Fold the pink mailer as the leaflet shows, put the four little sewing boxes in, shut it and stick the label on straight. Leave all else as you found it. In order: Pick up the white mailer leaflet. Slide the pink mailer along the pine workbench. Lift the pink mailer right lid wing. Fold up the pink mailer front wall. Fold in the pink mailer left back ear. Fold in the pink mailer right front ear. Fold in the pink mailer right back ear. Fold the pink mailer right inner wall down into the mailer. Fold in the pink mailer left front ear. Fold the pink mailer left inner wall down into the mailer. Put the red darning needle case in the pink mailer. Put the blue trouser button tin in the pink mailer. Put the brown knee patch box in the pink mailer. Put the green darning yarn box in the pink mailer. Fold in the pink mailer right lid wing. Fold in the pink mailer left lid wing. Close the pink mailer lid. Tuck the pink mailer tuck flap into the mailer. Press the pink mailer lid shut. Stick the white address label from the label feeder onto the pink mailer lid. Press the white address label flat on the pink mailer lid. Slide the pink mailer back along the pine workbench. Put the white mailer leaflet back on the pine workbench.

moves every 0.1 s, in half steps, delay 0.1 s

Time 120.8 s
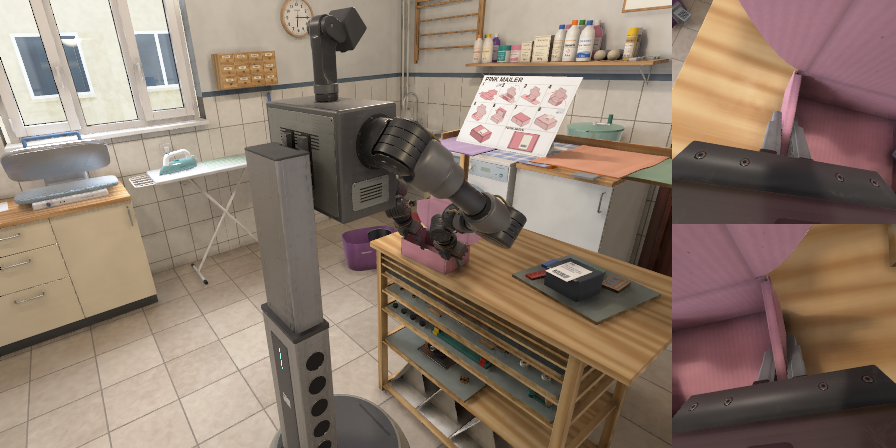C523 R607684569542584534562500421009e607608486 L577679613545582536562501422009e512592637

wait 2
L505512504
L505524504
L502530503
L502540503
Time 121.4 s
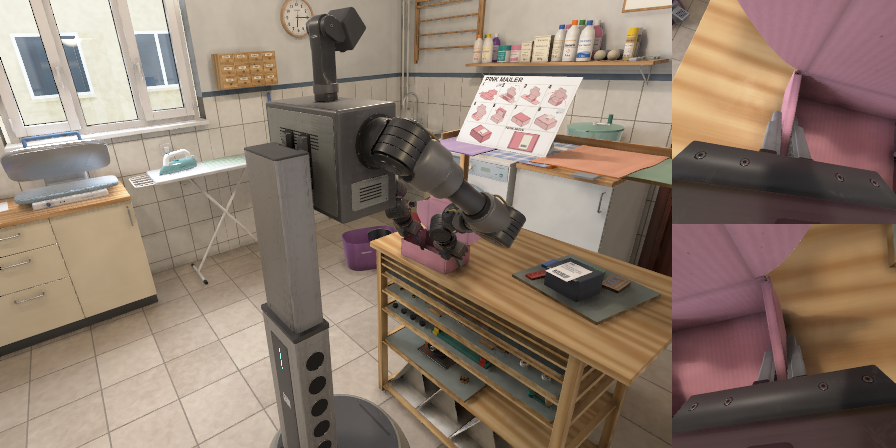C523 R608684569543584533561500421009e607608487 L578680613545582536562500422009e512592637

L502552503
L500558504499496503514
L499554503499496503504
hold
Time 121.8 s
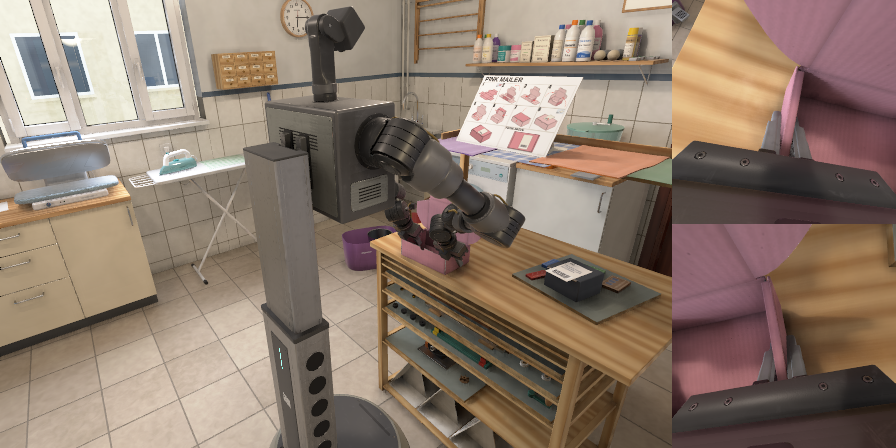C523 R607684569543584533562500421009e607608487 L577683613544582535562500422017e512594636

L502534503
L503532505503496498486
hold
hold
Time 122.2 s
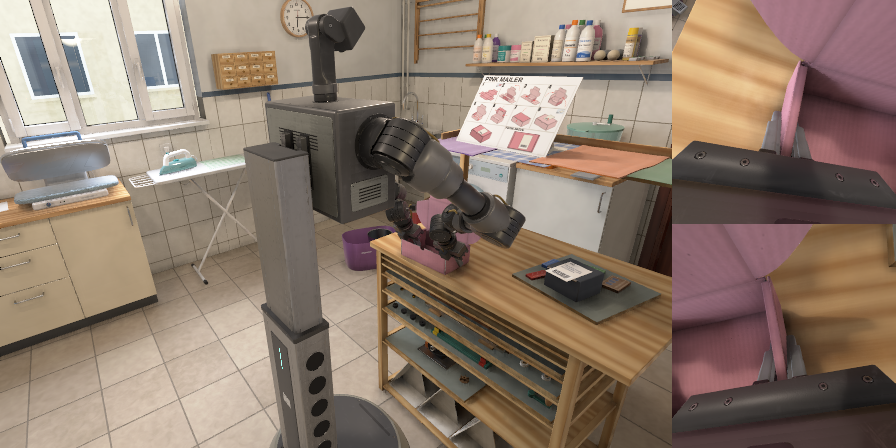C523 R607684569543584533561500421009e607608487 L577684612543584534562500422009e512594636

L506530506504496495500
R499508503503496498514
R499504503503496498506 L507520503503500498500
R499500503503496498521e509488499 L507512503502502499500e508496498
R499496503 L507510503
R500490504501494497527
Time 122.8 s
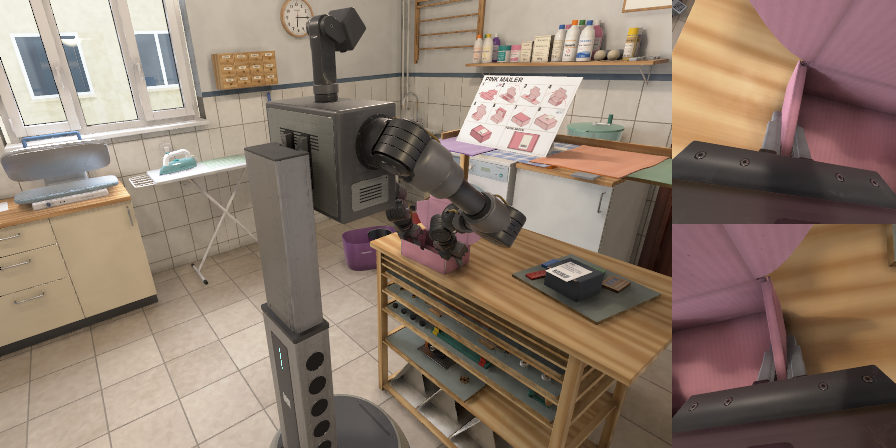C523 R608684569543584533561500421009e607608487 L578684612543584534561500421009e512593636

R509474511493484500500 L505510501
R517458518483472503533
R524452516477466504500
R517454513478464506511
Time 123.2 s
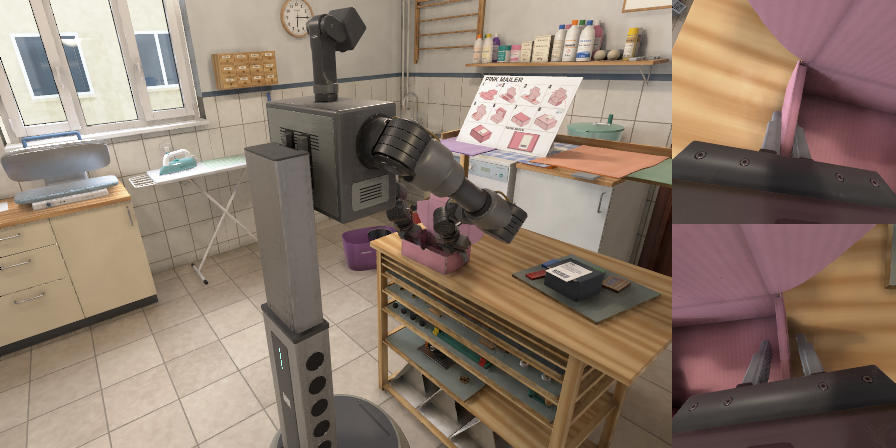C523 R610676571536588530575492434046e609604490 L578684612543584534561500421009e513593636

R510458508481464507500
R504458502486462508504e527454514
R501458495487462510500e530456503
R506458483487462510505e532458490
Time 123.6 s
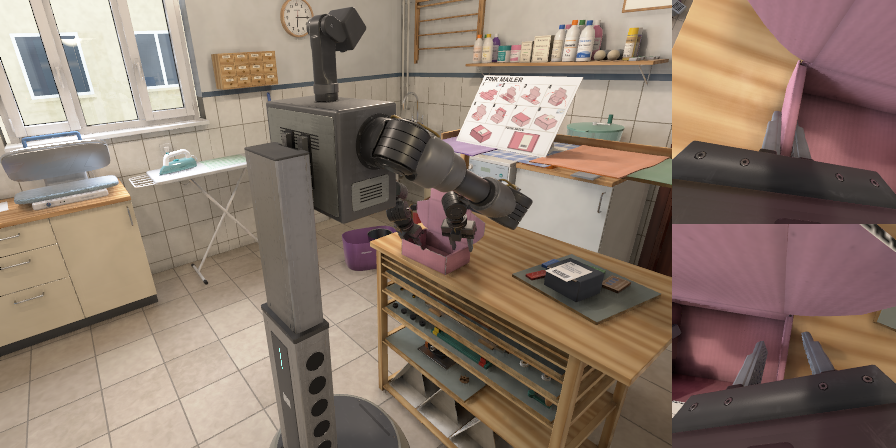C523 R611668572525592529588491454050e614596493 L578684612543584533561500421009e513593636

R517462457488464512500e535460465
R528464430489464513505e547446439
R538466407489466516500e551440421
R541468405490468515500e548432420
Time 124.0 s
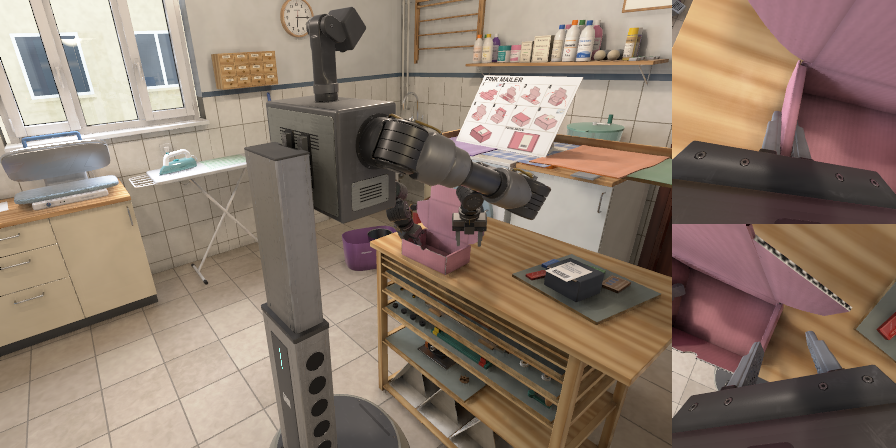C523 R616659556508596526598497481060e622586483 L578684612543584533561500421009e513593636

R528480437493480511500e531450447
hold
hold
R502502503500500500500
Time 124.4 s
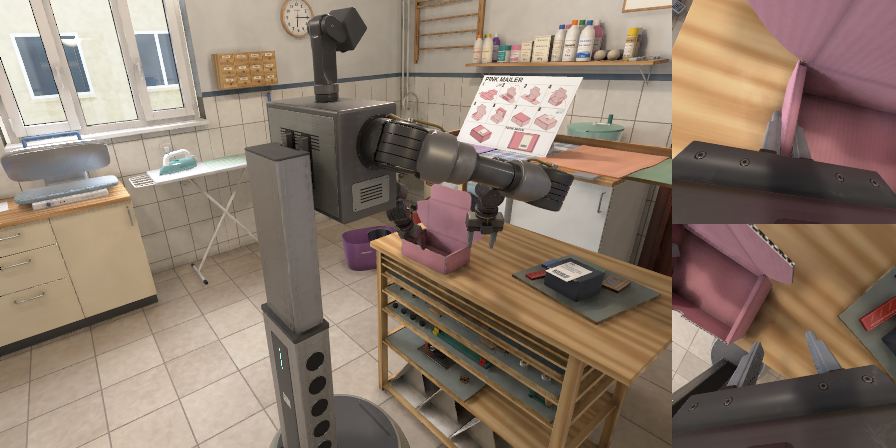C523 R618657551503597524599500487060e626579476 L578684612543584533561500421009e513593636

hold
hold
R502502499 L503510501
R498502497 L502510496 B502500502
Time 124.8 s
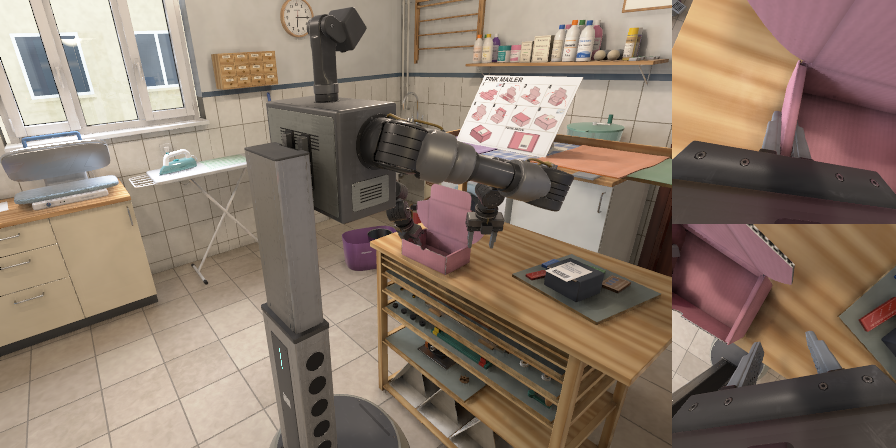C523 R619657551503597524599500487060e626579475 L578684612543584533561500421009e513593636

R496502493 L500510493501502497500 B504500505
R493502488 L497510488 B507500508
R490502483498502501500 L494510485 B509500510
R488502477498504501500 L491510482503502498500 B511500512
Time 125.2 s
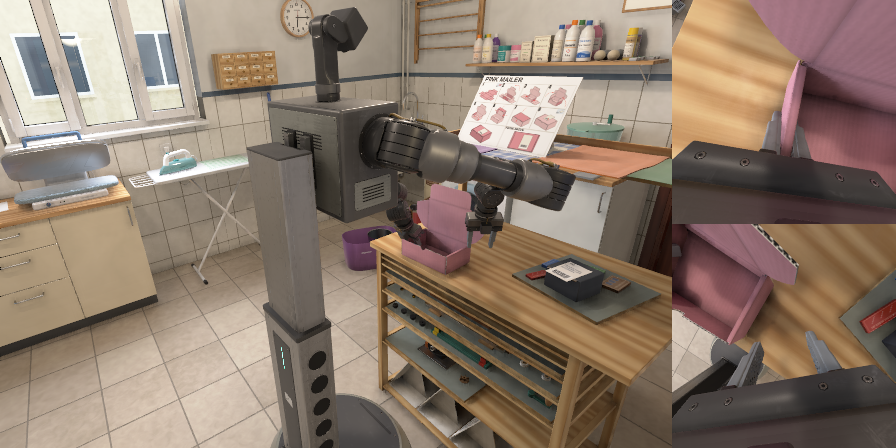C523 R618657552503597524599500488060e629580477 L577684613542584534563500422009e512594637

R486502473 L490510480503504498500 B512500514
R483502468500504500500 L490510476503506498500 B513500515
R483500464500506500500 L490510471503506498500 B515500517
R483500456500506500500 L491510466503508498500e509506488 B516500518
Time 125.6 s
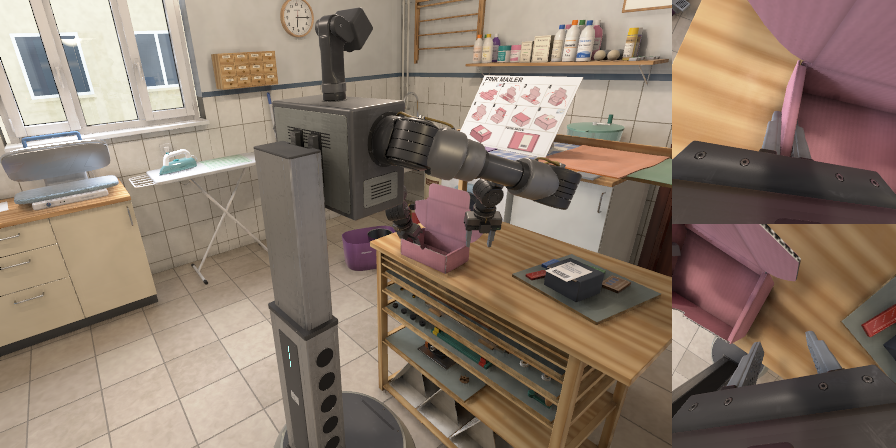C523 R617657554503597524599500489060e635581481 L576684614542584535564500423009e511597640

R486502453500506500500 L494510462502508496500e512504488 B516500518
R485502451500506500500 L495510461503510498500 B516500518
R484500449498506501500 L495510461503510498500 B517500518
R486500453498506501500 L495510461503510498500 B517500518
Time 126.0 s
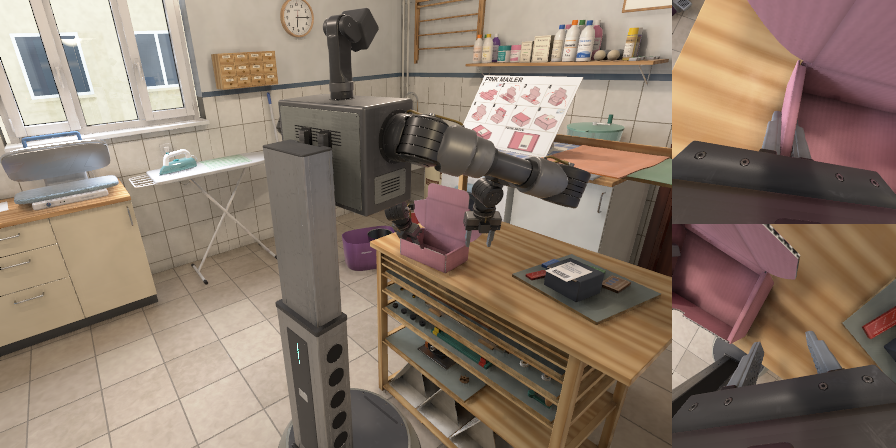C523 R618657554502597524599500490060e642581484 L576684614542584535564500423009e512598642

R487502454498506501500 L497510464503508498500 B515500517
R487502454500506500500 L500510465503508498500 B514500516
R489500458500506500500 L502510468503508498500 B512500514
R491500461500506500500 L503510470502508496500 B511500512
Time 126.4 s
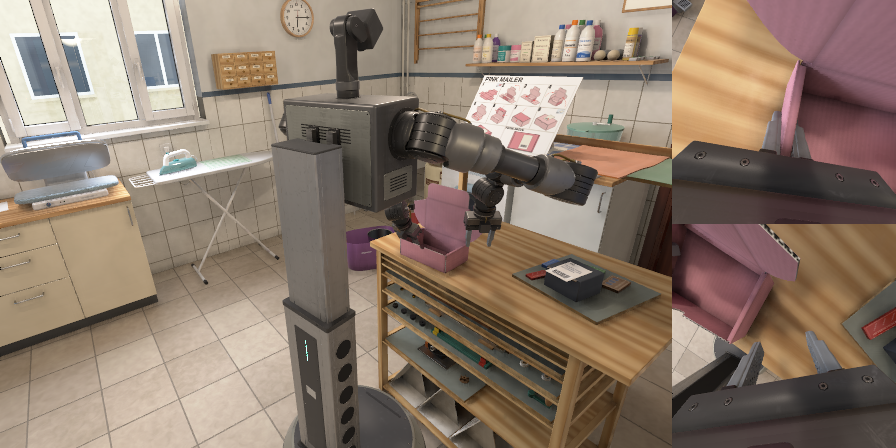C523 R618657554502597524600500490060e648581487 L576684614541584535564500423009e512601643

R496500465500506500500 L505510474502508496500e517496490 B510500510
R497502472500506500500 L507510477502506496500e518496491 B507500507
R501502478 L510510482502506496500e518496491 B505500505
R501502483498504501500 L512510486e515496494
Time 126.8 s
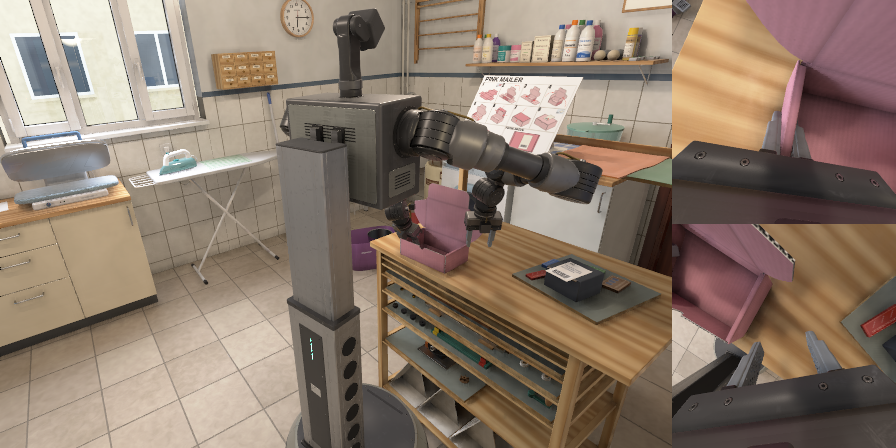C523 R618657553503597524599500489060e651581487 L576684614542584534563500422009e513602644

R503500489 L514510489501502497500
R504502491500502500500 L514510492501502497500
hold
R503500498
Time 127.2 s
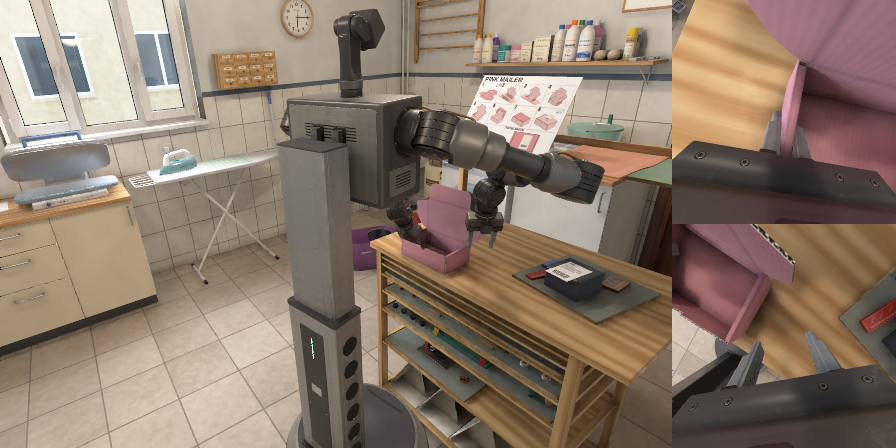C523 R619657551503597524599500487060e651581486 L578684613543584533561501421009e515601644

R503500501
hold
R501502502
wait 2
R504502500500498500516 L503500501500500500500
R521504488496486500500e507476489
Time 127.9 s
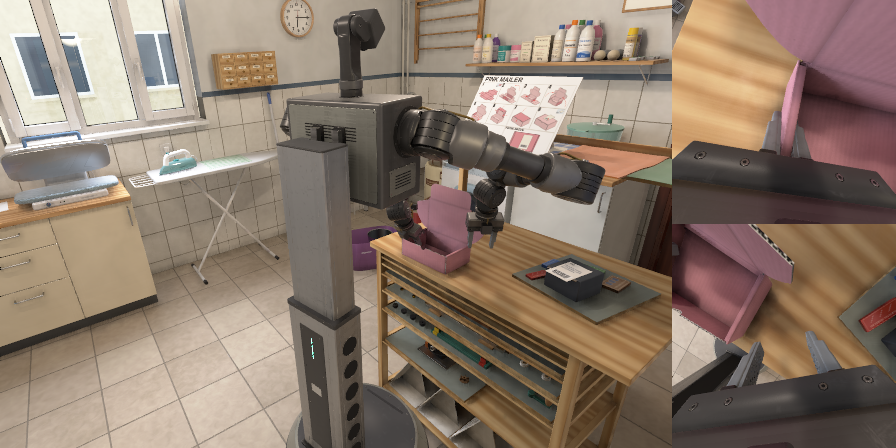C523 R619658551503597524599500489065e651581485 L578684613543584533561501420009e515601644

R536506474488472500531e510468482
R546506468486464499500e510470478
R549510466486462499516e506478478
R565518468487466498500
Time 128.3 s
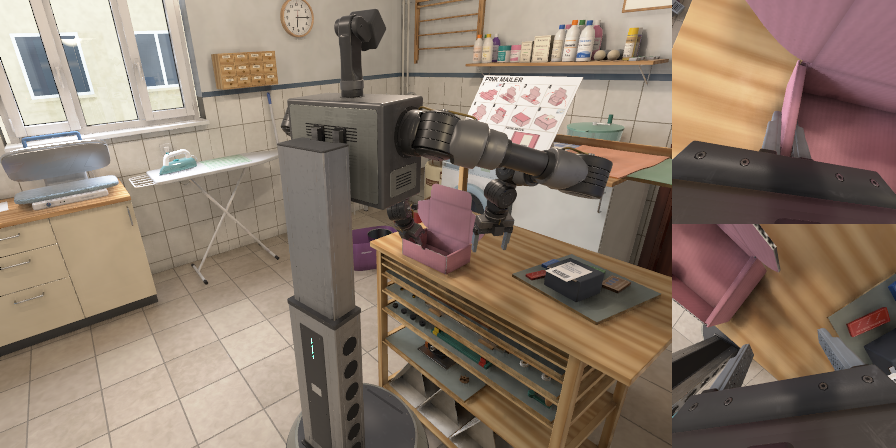C523 R627659545499599516599499510103e653575481 L578684613543584533561500420009e515601644

R580528473490470499500
R592540482493480500500
R599548490497490499500
R600552496499496498500
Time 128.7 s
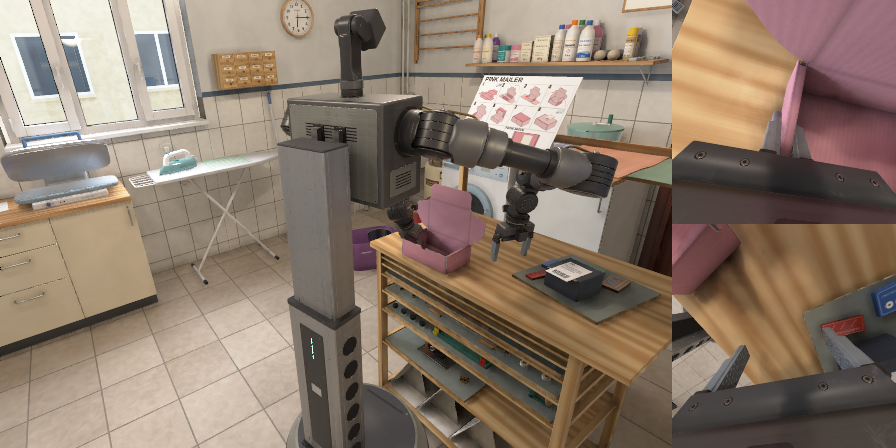C523 R648668541497599510597500526103e653575478 L578684613543584533561500420009e515601644

R601552498
R600552500502498499500
R595548499502498499500
R562532498
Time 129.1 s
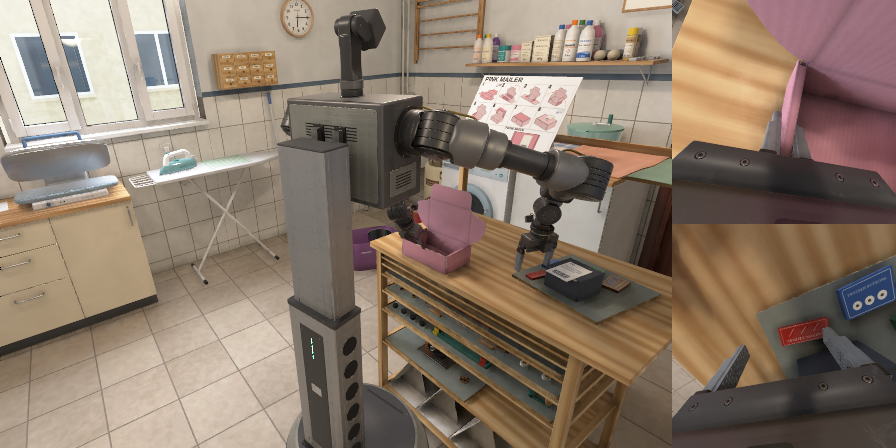C523 R665677540497599511596501527103e652578482 L578684613543584533561500420009e515601644

R523512500
hold
hold
hold
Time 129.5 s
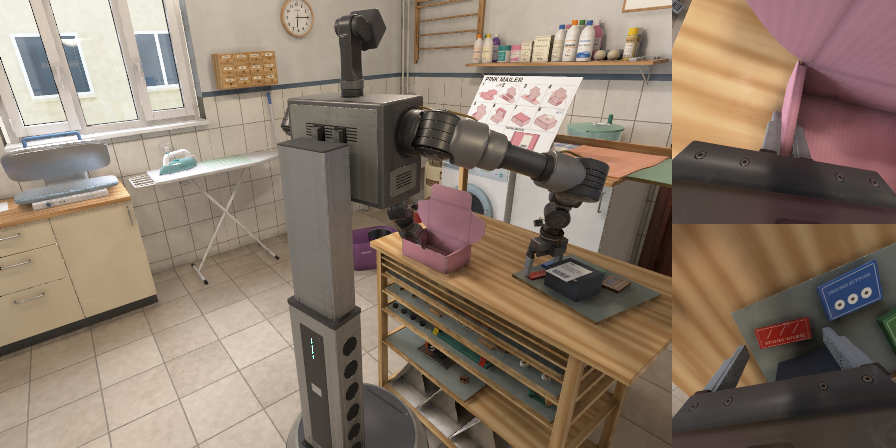C523 R668678540497599511596500527103e652579483 L578684613543584533561500421009e515601644

hold
R500502500
R499502498
hold
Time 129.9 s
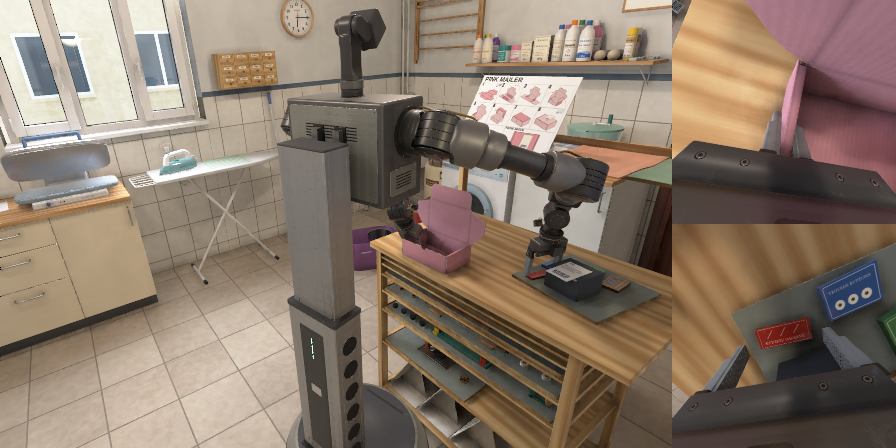C523 R668679540497599511596500527103e652579483 L578684613542584533561500420009e515601644

hold
hold
R500518500
R500534500500502500460
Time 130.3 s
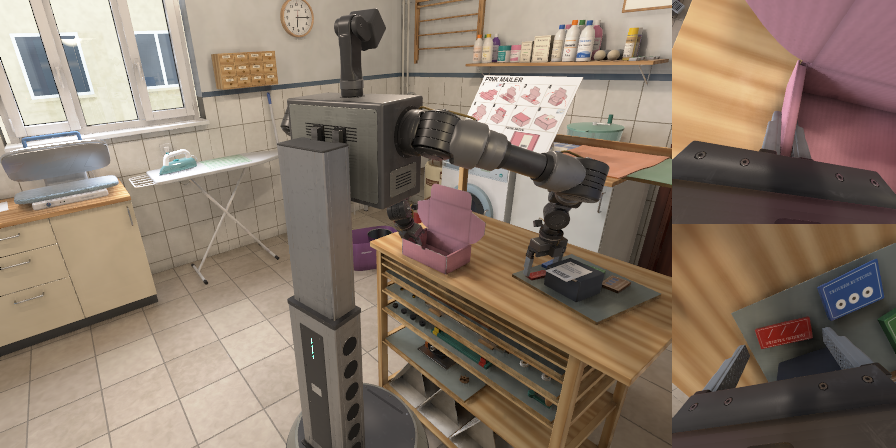C523 R668681540497599511596500527103e652579484 L578684613542584533561500420009e515601644

R497530499498502501460
R500512500500500500460
R500502500500500500460
R500500500500500500460
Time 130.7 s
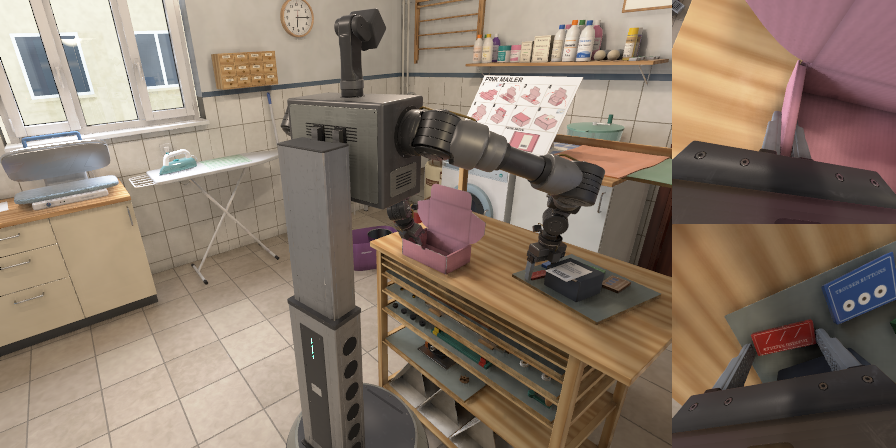C523 R668684540497599510596500526079e651582485 L578684613542584533561500420009e515601644

R500500500499500498490
R496494500500500500490
R473470505500500500490
R445446510500502500500e510470478
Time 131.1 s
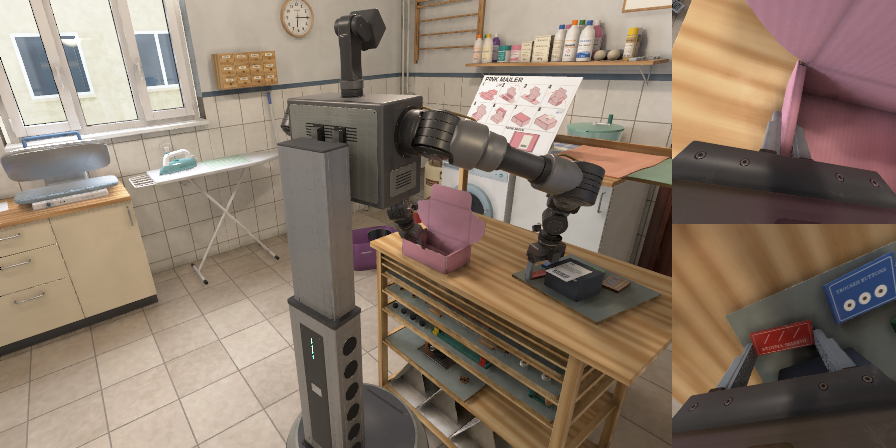C523 R665680541497599510597500526079e651581484 L578684613542585533561500420009e515601644

R418440514
R399450518500502500500
R391460521500504500500
R392464522499506503500
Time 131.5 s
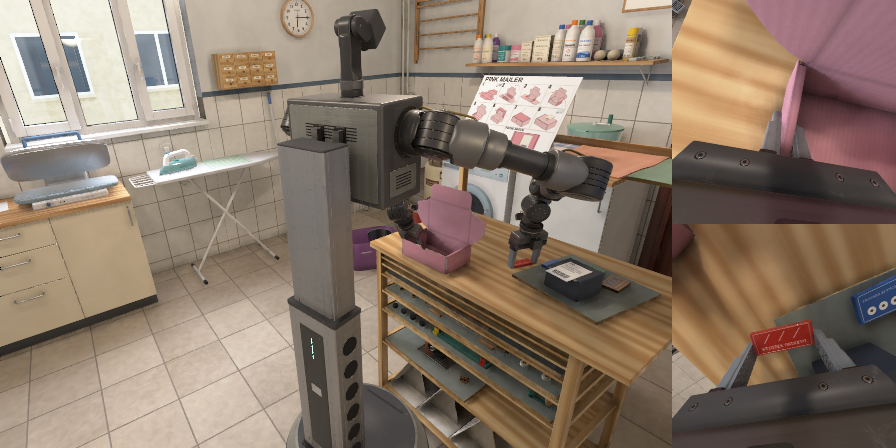C523 R648671544499599511597499524079e652577481 L578684613542584533561500421009e515601644

R393468527499510503500
R394474533498514501500
R393480539500518500500e497506576
R393480543501520502500e499486596
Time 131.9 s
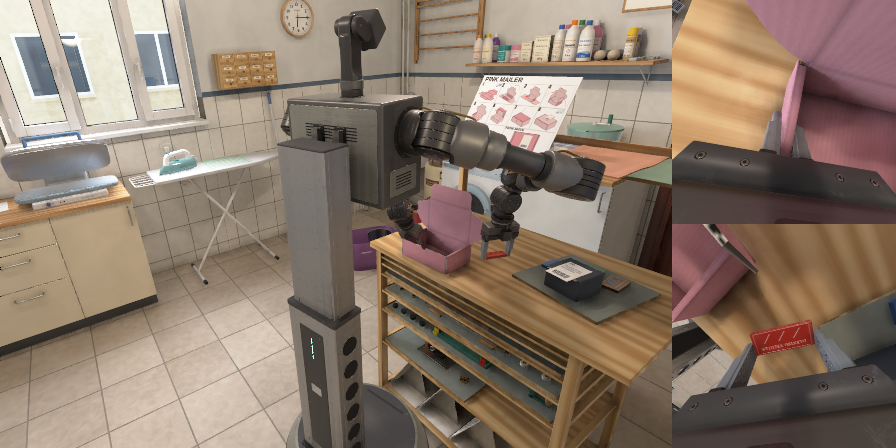C523 R626665550499599511599499515079e652579491 L578684613542584533561500421009e515601644

R393480543501520502500e497470616
R395482542498520501500e488464633
R398484547498520501500e474464644
R409488559498518501500e459470641
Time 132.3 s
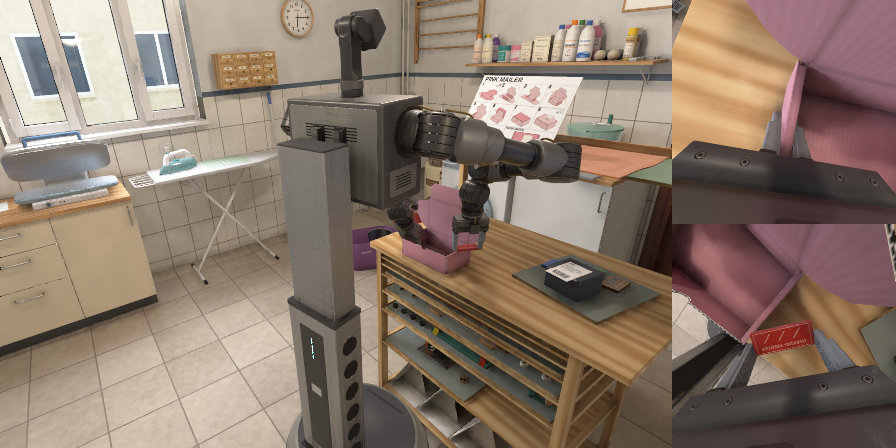C523 R602662561501599511600500499079e650573517 L578684613542584533561500420009e515601644

R429498580498512501500e451484625
R453512593500506500500e450498600
R471544585e455526564
R483572566e461554533
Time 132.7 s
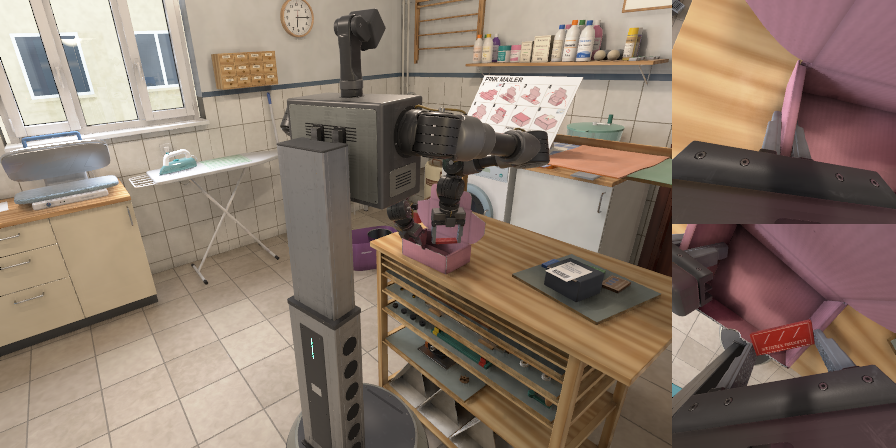C523 R593667578501600510600500495079e640573538 L578684613542585533561500421009e515601644

R493592535e467574503
R499592510
R501576497
R501554497
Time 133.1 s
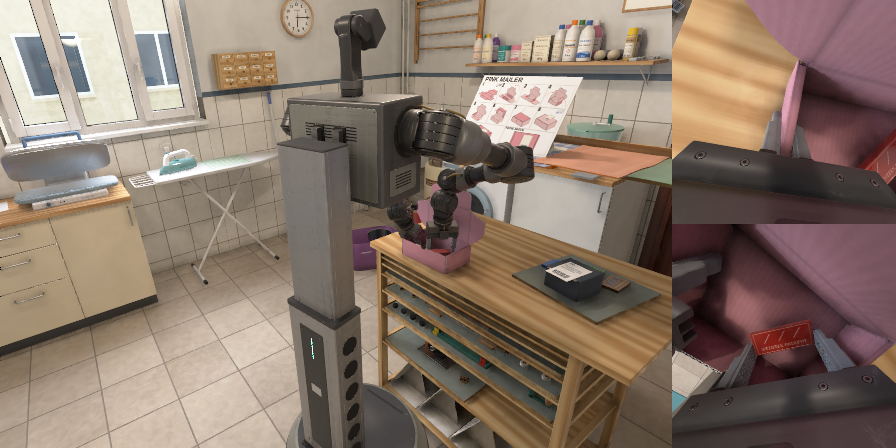C523 R593683581501599510600500495079e634586538 L578684613542585533561500420009e515601644

R502528499
hold
hold
hold
hold
